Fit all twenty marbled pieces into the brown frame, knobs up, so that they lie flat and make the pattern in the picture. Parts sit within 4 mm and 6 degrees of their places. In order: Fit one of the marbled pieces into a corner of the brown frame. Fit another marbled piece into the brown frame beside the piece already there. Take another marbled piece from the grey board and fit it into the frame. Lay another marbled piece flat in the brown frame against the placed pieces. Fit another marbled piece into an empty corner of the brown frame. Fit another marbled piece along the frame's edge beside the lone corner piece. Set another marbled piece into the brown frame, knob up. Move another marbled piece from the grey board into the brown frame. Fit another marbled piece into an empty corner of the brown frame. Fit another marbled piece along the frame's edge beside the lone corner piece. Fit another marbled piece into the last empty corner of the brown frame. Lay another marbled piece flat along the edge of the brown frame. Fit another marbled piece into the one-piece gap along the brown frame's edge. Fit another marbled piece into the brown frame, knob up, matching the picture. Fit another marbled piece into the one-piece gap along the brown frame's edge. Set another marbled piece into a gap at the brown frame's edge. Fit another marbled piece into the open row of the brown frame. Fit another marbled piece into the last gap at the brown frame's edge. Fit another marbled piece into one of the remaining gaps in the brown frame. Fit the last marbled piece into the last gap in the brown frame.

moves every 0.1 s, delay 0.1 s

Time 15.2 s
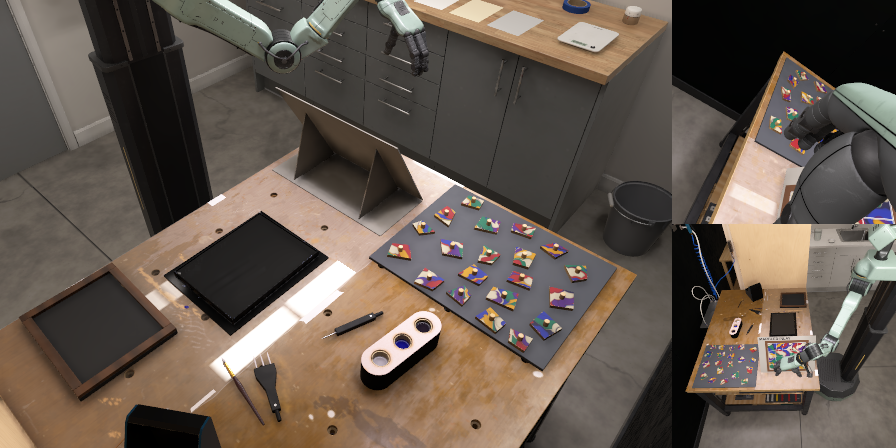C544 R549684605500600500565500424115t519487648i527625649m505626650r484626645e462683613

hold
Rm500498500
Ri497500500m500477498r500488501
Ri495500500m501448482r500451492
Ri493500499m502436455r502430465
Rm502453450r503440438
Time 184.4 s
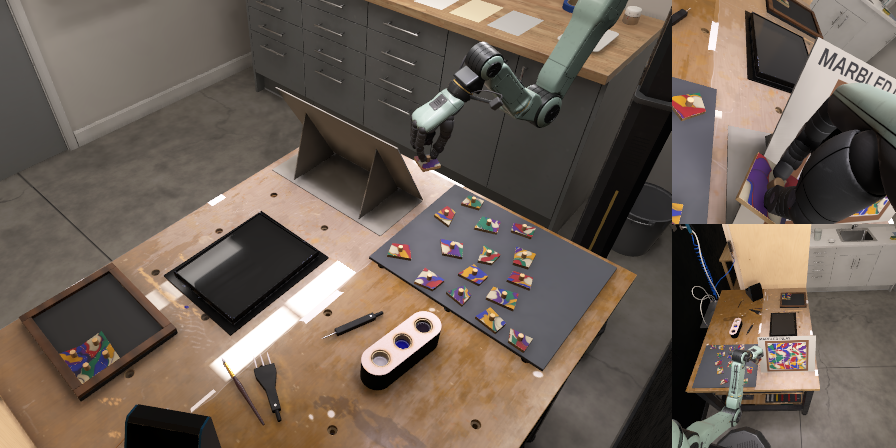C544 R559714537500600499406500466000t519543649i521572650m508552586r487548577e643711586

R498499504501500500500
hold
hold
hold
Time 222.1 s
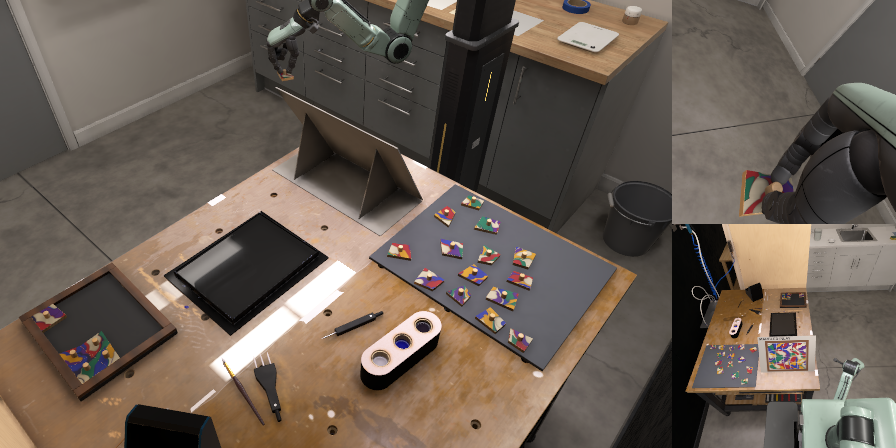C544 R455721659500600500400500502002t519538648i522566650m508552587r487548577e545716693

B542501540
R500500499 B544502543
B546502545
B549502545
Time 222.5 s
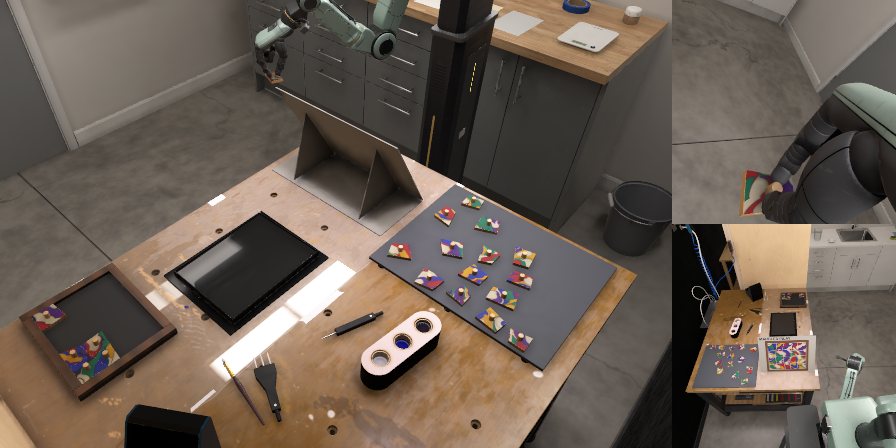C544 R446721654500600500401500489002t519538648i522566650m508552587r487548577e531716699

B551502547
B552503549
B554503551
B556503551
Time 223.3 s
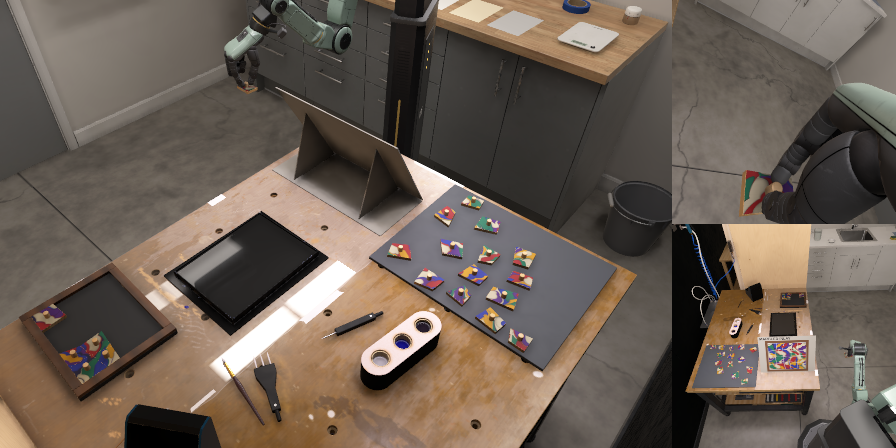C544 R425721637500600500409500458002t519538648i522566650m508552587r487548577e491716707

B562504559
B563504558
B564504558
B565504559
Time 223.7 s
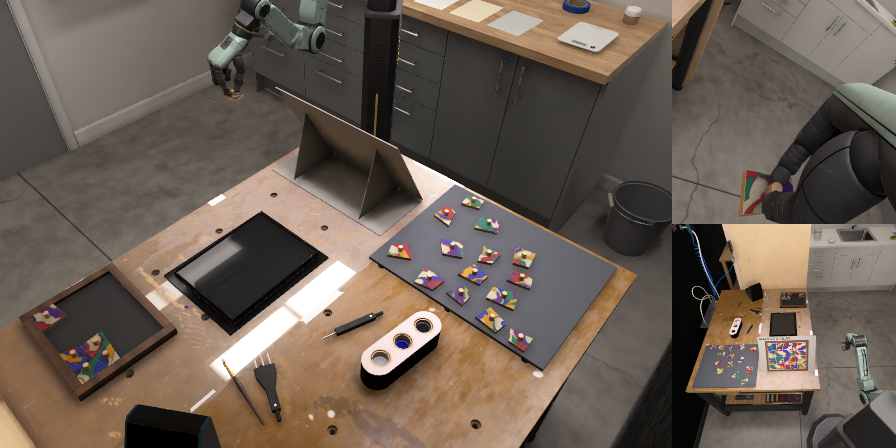C544 R416721623500600500419500442002t519538648i522566650m508552587r487548577e467716705

B566504560
B566504561
B567504562
B567504562
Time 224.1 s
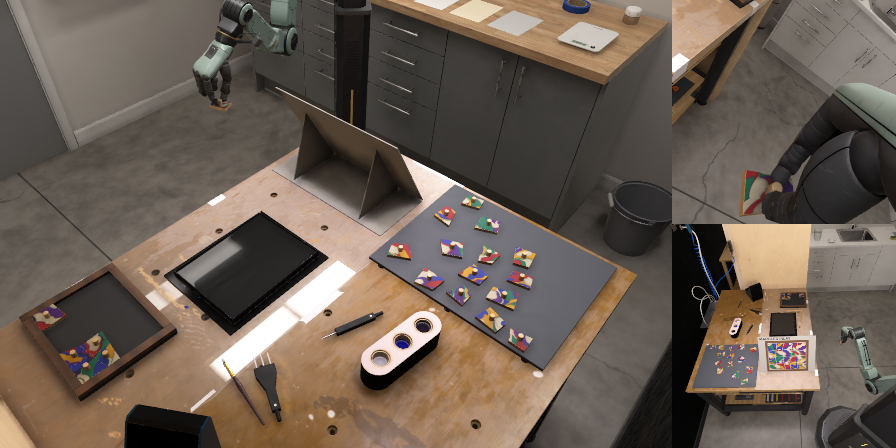C544 R409721609500600500431500427002t519538648i522566650m508552587r487548577e444716698

B567504562
B566504562
B566505562
B566504561
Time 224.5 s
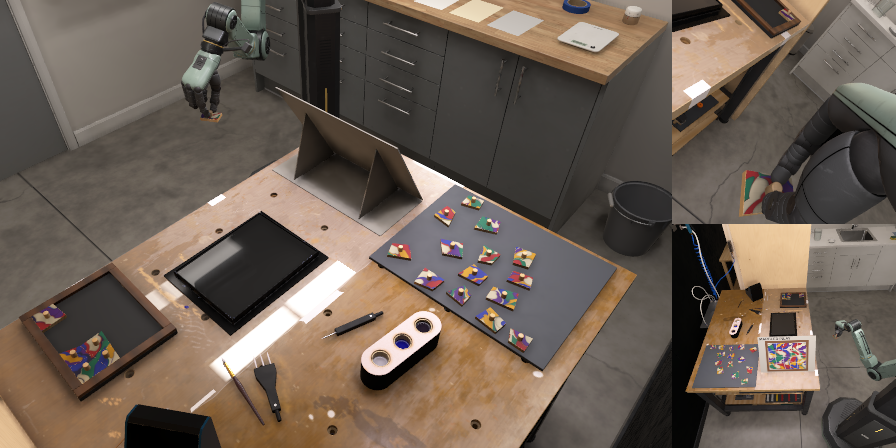C544 R406721593500600500447500415002t519538648i522566650m508552587r487548577e422716687

B566504558
B565504560
B564504560
B563504558
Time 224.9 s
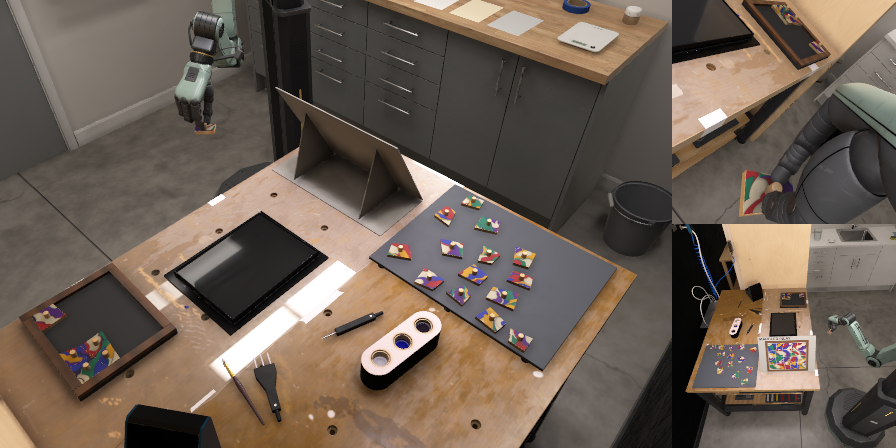C544 R405721576500600500465500406002t519538648i522566650m508552587r487548577e403716672

B562504557
B561504556
B560504555
B558504553
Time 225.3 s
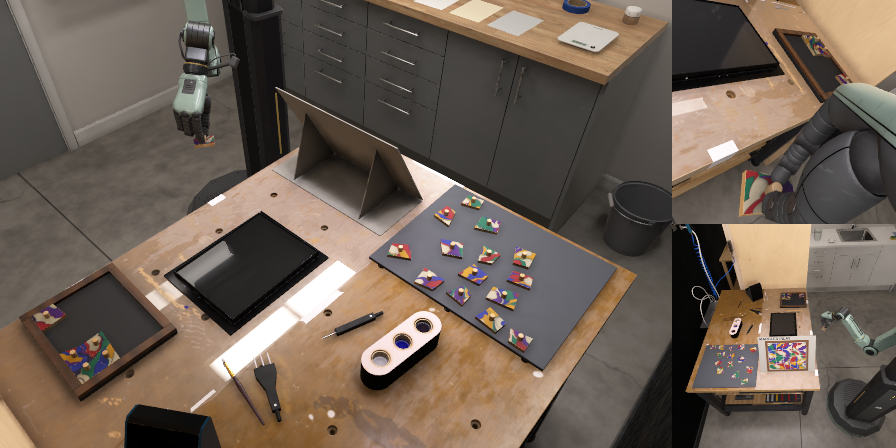C544 R408721561500600500482500402002t519538648i522566650m508552587r487548577e388716655

B557504551
B555503548
B554503546
B552503546
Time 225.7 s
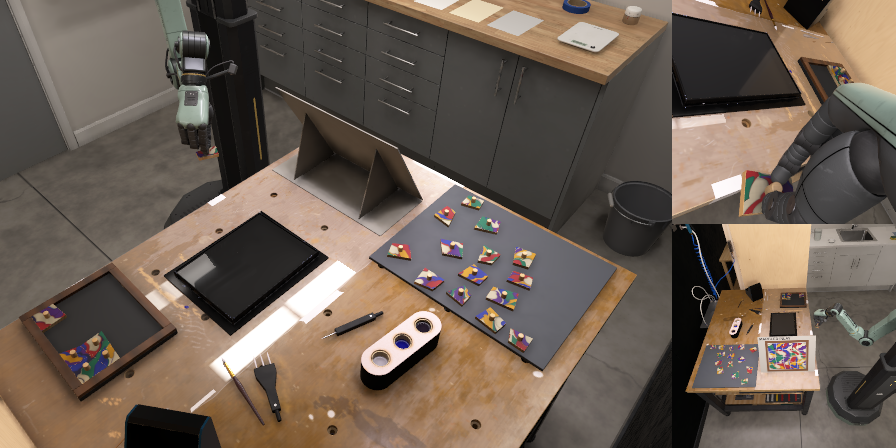C544 R413721548500600500499500400002t519538648i522566650m508552587r487548577e378716637

B550503543
B547502540
B545502538
B543502537
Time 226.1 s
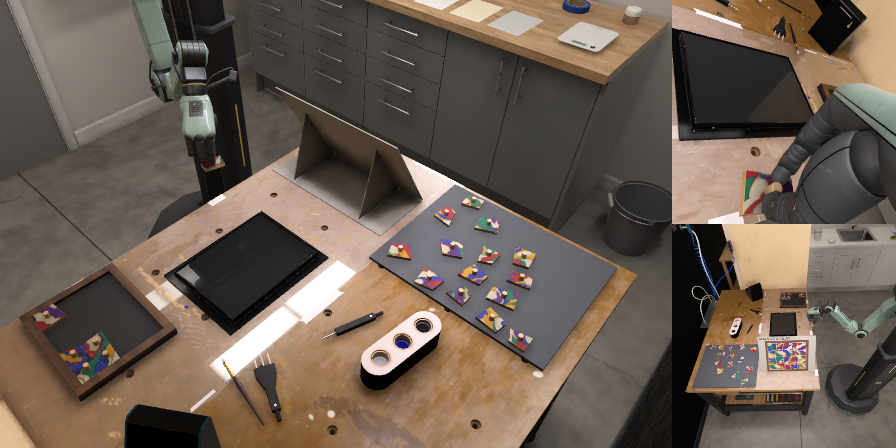C544 R419721537500600500514500401002t519538648i522566650m508552587r487548577e371716621

R500500500 B541502535
B539501532
B537501529
B534501528
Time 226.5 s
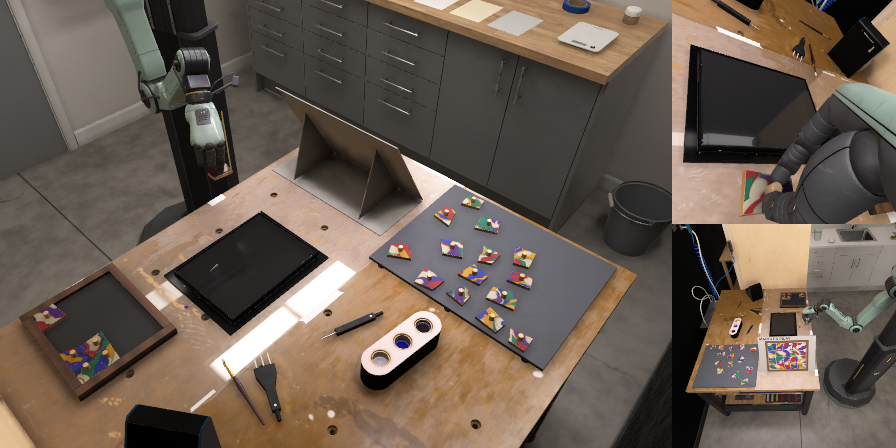C544 R425721528500600500526500403002t519538648i522566650m508552587r487548577e367716606

B531501526
B528501523
B526500520
B523500517
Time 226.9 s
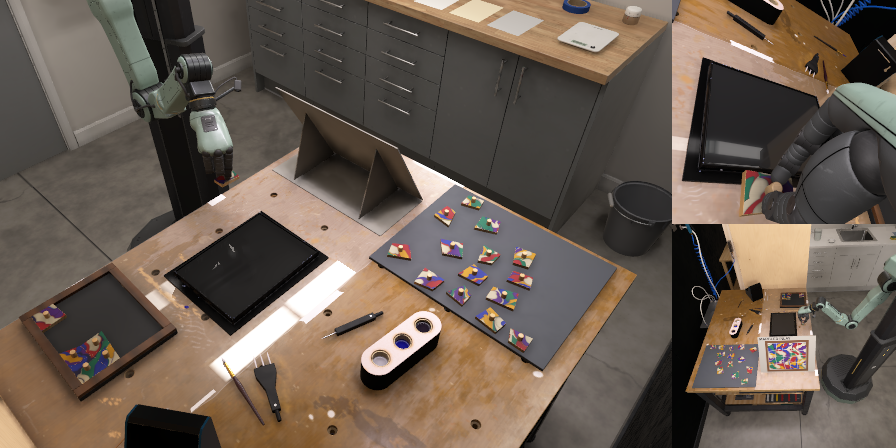C544 R430721523500600500535500406002t519538648i522566650m508552587r487548577e366716596

R499500500 B520500517
R499500500 B517500516
B515500513
B512500511
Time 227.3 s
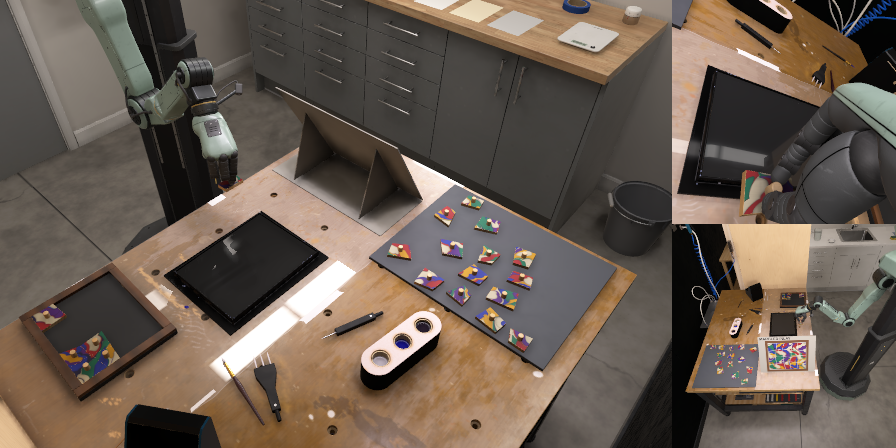C544 R433721519500600500539500408002t519538648i522566650m508552587r487548577e365716589

B509500509
B506500507
hold
hold
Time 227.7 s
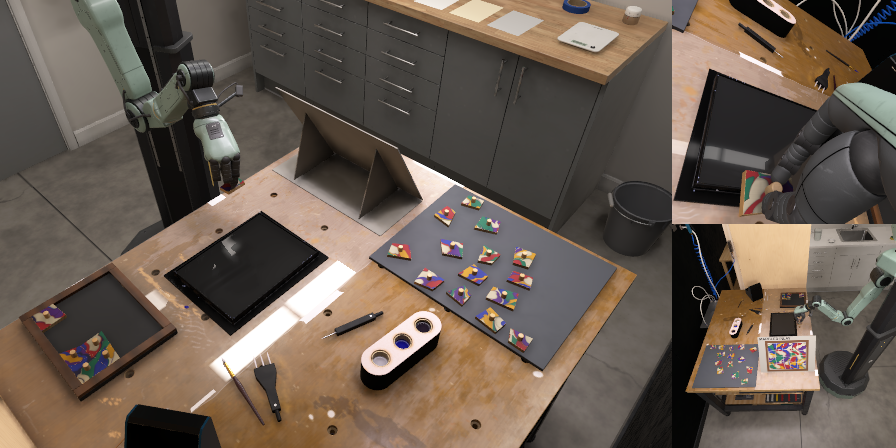C544 R434721517500600500541500409002t519538648i522566650m508552587r487548577e365716587

R499500499 B500500500
R495501487
R490502473500501500500
R483502457500502500500
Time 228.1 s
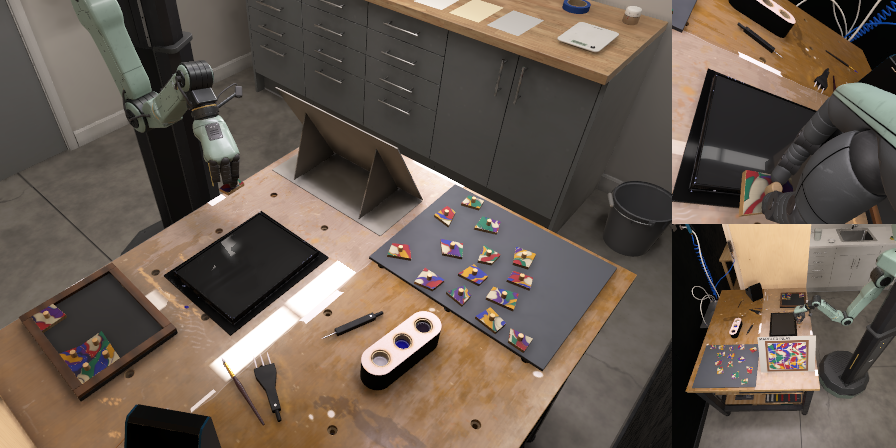C544 R432722513499600500541500409002t519538648i522566650m508552587r487548577e364715584

R477503447500502500500
R472504444500502499500
R468505445499502499500
R465505448499502500500
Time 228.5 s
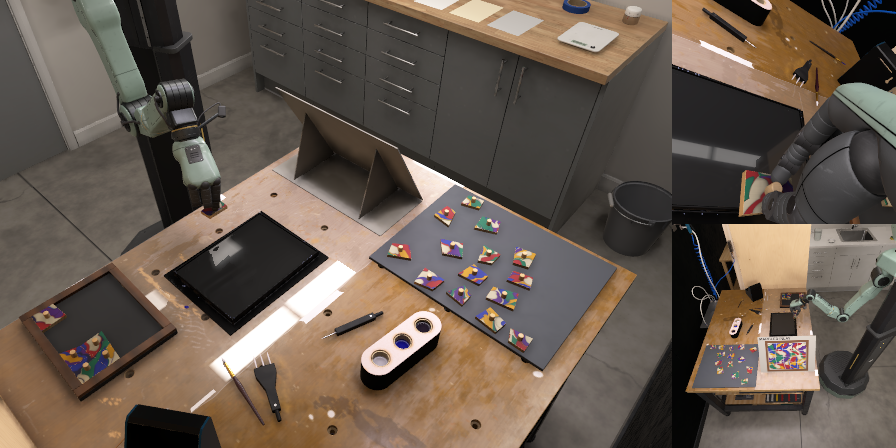C544 R422723490500600501538501408002t519538648i522566650m508552587r487548577e363712573

R463505449499502500500
R461505450499502500500
R458506453499503500500
R455506455
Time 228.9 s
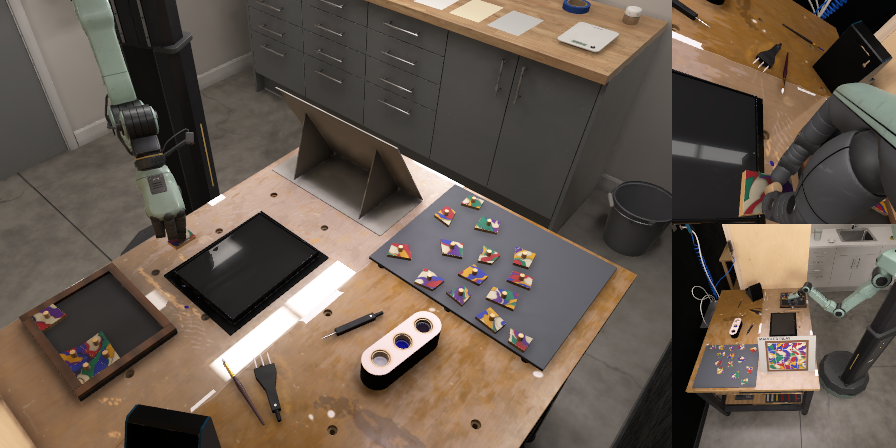C544 R405726468500600501536501407002t519538648i522566650m508552587r487548577e358708562

R454506457499502500500
R452507459499502500500
R450508461498502500500
R449508464498502500500
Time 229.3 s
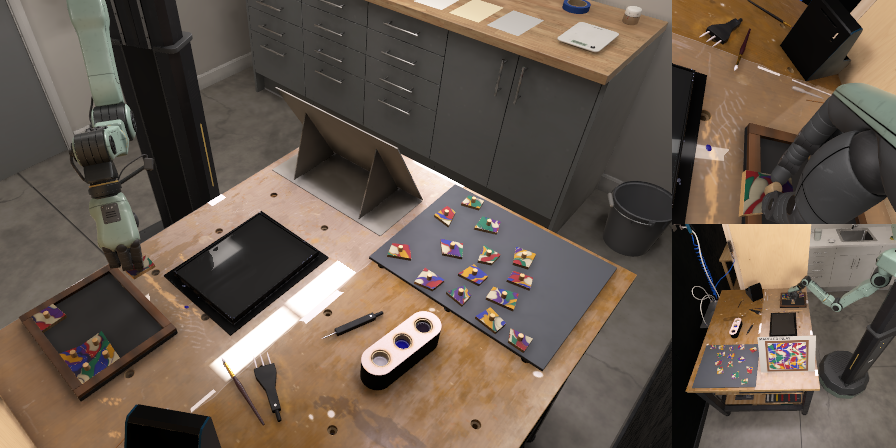C544 R384729449500600501533501406002t519538648i522566650m508552587r487548577e350703551

R448509466499502500500
R446511468499502500500
R446513471499502500500
R451517477
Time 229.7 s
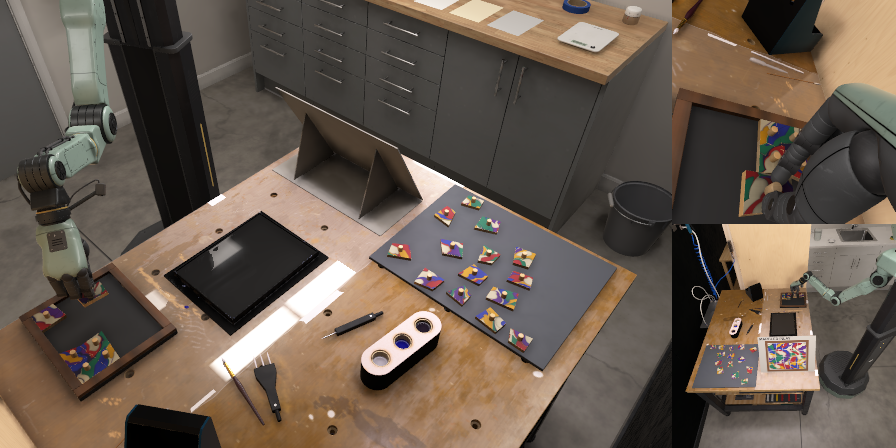C544 R360734434500600501530500405002t519538648i522566650m508552587r487548577e340698543

R460520482499501501500
R477522490
R492522497
R500514500
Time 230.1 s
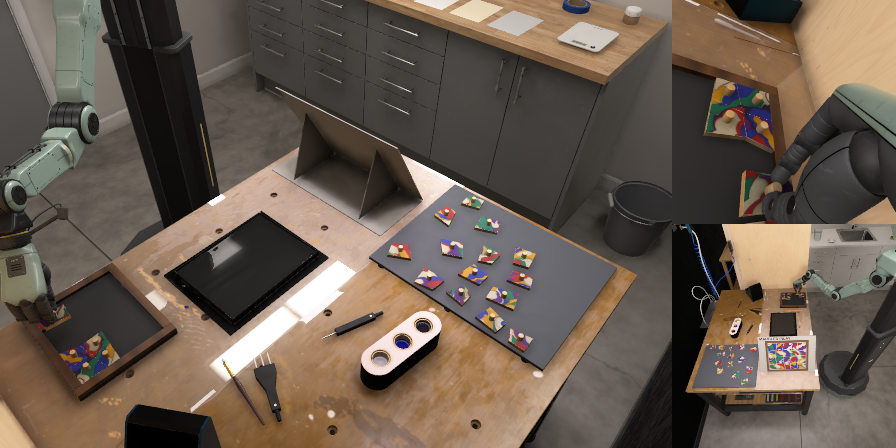C544 R346743427500600500529500404002t519538648i522566650m508552587r487548577e335695540

hold
R500500500
hold
hold
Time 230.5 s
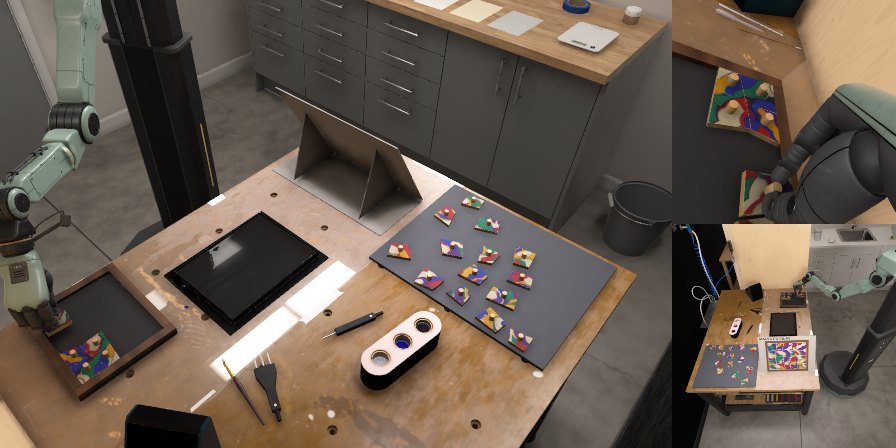C544 R346745427500600500529500404002t519538648i522566650m508552587r487548577e335695540

hold
R501501500500501500500
R501502500
R500506500
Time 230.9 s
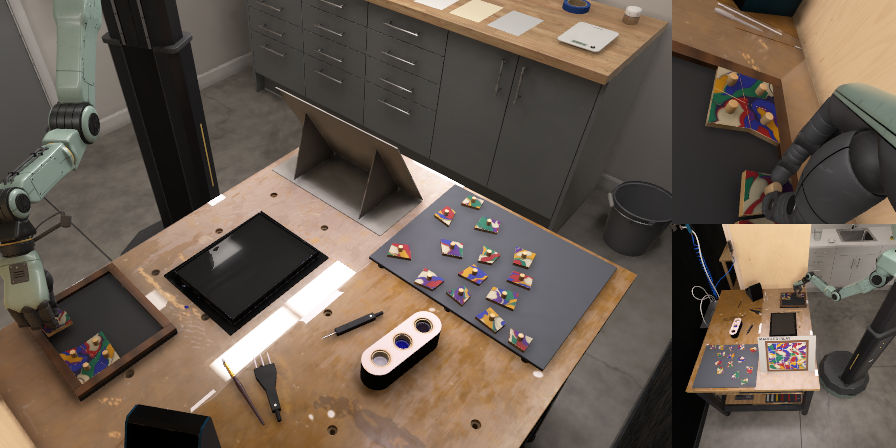C544 R346746427500600500528500404002t519538648i522566650m508552587r487548577e335696540

R499508500
R498507500
R496505500
R497503500
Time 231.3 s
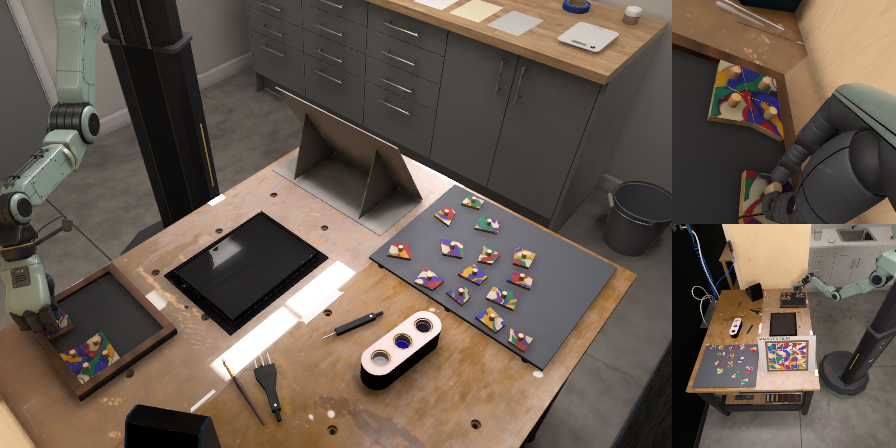C544 R345749427500600500528500404002t519538648i522566650m508552587r487548577e335696540

hold
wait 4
R499501501
hold
Rt500503500i500498500m500500499
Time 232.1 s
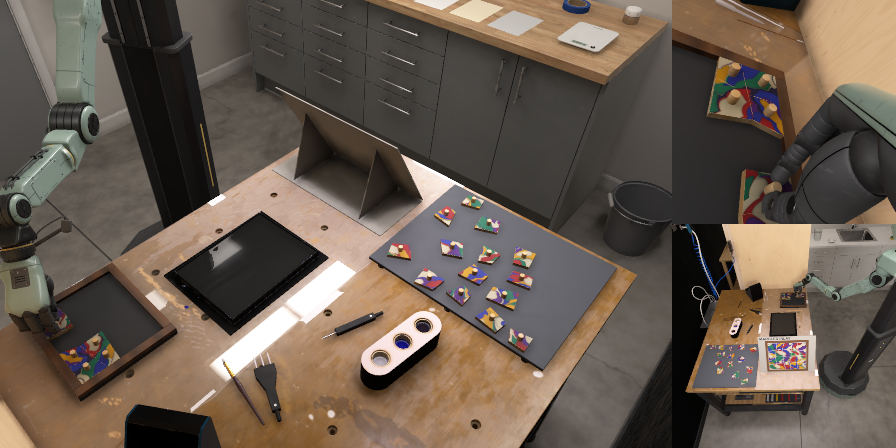C544 R345749427500600500528500404002t520538648i522567650m508552587r487548577e335696541

hold
hold
Rt500501500i500499500
R500501500t500499500i500500499m500500501
hold
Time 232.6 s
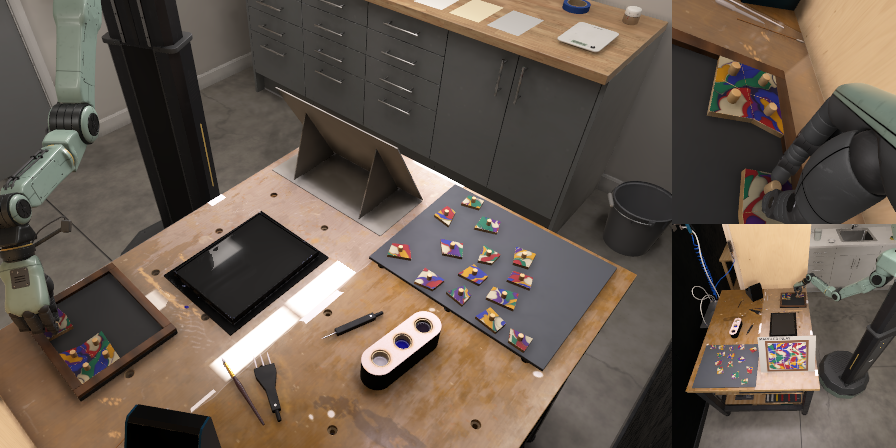C544 R344750427500600500528500404002t520539649i522567651m508552586r487548577e335696541

Rt500498500i500501500
Ri500501500
Rt500498500i500502500
Rt500495500i499506500
R500499500t500492500i498514500m500500501r500500501
